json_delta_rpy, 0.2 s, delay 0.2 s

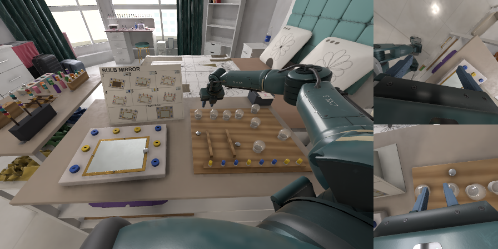R 636 -425 894, 39 -11 -91, -30 -95 -1, 36. L 311 322 1086, 1 0 -100, 100 7 1, 110. Base. Head -26 42. Camera 104 -37 1331, 67 -33 -67, -44 -90 0

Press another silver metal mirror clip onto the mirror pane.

{"right": {"position": {"x": 4.0, "y": -15.0, "z": -4.3}, "rotation": {"roll": -0.3, "pitch": -0.4, "yaw": -0.5}}}
